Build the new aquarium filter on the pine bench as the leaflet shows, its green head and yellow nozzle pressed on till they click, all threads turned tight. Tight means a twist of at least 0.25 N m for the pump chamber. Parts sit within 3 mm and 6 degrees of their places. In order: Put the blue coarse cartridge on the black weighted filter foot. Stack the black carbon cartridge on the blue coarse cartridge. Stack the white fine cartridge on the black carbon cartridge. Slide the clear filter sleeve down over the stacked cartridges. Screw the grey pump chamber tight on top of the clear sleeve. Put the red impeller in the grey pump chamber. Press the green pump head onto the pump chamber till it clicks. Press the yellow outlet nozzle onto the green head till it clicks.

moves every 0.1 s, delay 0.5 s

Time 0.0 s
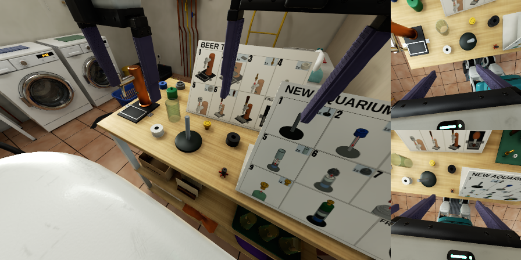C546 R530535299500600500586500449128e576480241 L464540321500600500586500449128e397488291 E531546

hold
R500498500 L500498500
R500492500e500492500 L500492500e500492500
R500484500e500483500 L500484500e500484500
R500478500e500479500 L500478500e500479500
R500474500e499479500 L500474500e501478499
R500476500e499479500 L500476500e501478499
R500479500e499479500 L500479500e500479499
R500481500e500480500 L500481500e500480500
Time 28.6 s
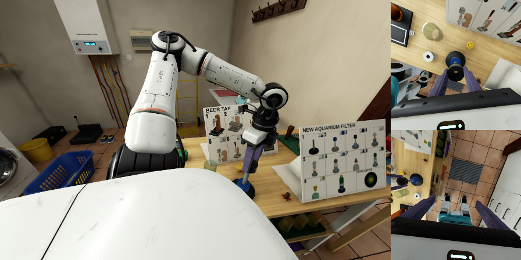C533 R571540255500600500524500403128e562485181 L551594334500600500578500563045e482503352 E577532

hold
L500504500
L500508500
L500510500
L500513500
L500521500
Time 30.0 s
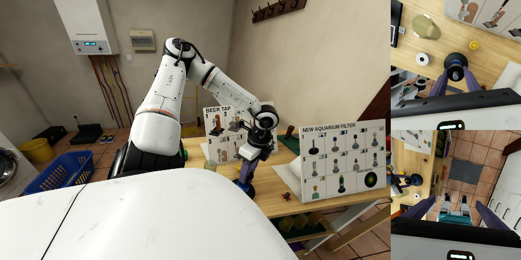C533 R571540255500600500524500403128e562485181 L551612334499600500578501563045e488507354 E577532

hold
L501500500500500500517
hold
hold
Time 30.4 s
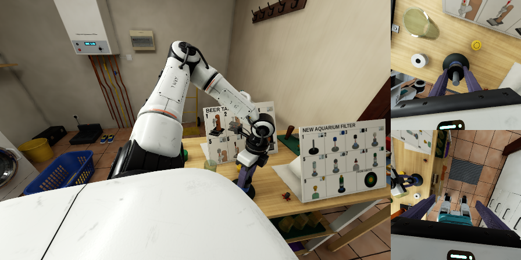C532 R571540255500600500524500403128e562485181 L551617334500600500578500563045e491509355 E577532

hold
hold
hold
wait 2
L500494500
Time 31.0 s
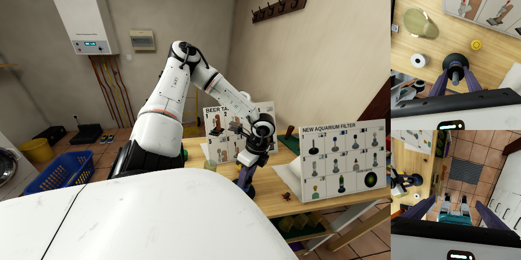C533 R571540255500600500524500403128e562485181 L551617334500600500578500563058e491509354 E577532

L500485500
L500472500
L499461500
L495457500
L488462501
L476480503
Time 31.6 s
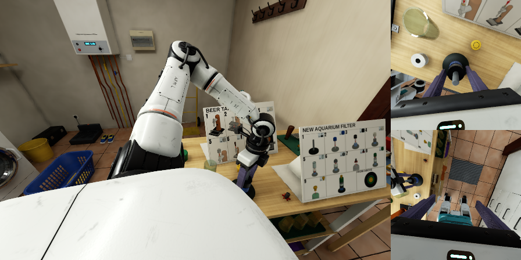C533 R571540255500600500524500403128e562485181 L551616334500600500578500563062e491508354 E577532

L465500505
L461518505
L462530503e471507497
L471538502
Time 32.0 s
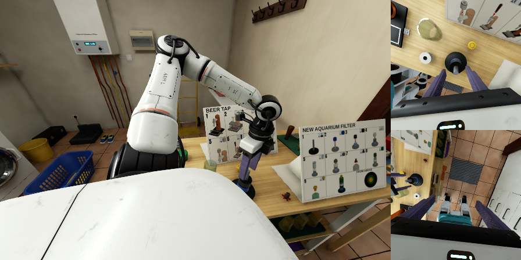C532 R571540255500600500524500403128e562485181 L550600335501600500578500563062e483505353 E577532

L481540502
L491531501
L497519501
L499509500
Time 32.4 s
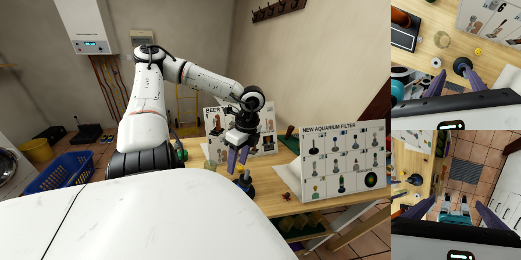C533 R571540255500600500524500403128e562485181 L537598336501600500578500563062e467511354 E577532

hold
hold
hold
B496500498
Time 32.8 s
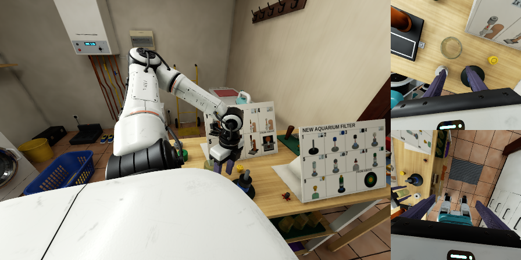C533 R571540255500600500524500403128e562485181 L528614337500600500578500563062e463512354 E577532

B484500491
B468500483
L498499499 B455501476
B448501473
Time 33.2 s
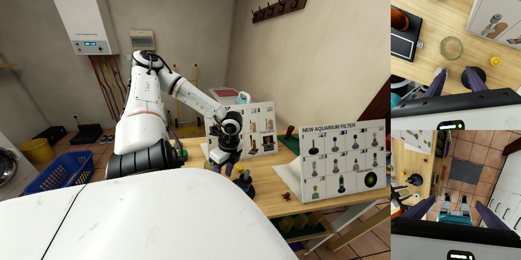C532 R571540255500600500524500403128e562485181 L528616337500600500578500563062e464514355 E577532

L500500500 B449501473
R501500500 B458501477
B472501484
L501501501 B489501492
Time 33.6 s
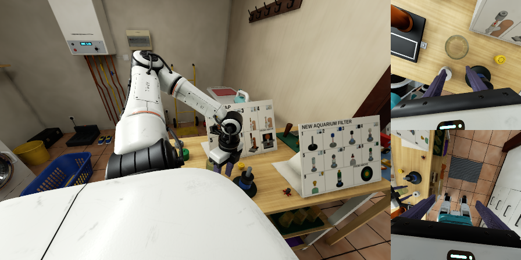C533 R571540255500600500524500403128e564485183 L528616337500600500578500563062e465514355 E577532

B500500490
B503500475
B501500457
L501499499 B500500444
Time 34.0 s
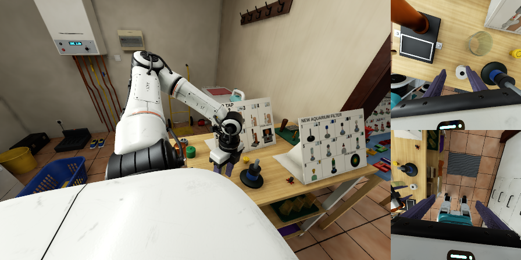C532 R572540255500600500524500403128e565485183 L529616337500600500578500563062e466514356 E577532

B499500438
B499500438
B500500444
B500500455
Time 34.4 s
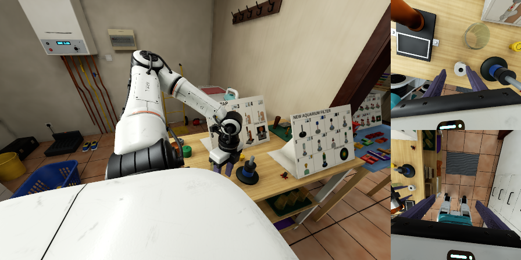C533 R571540255500600500524500403128e562485182 L528616337500600500578500563062e461514354 E577532

R500500500 B500500471
L499500500
R499500501 L498500500
hold
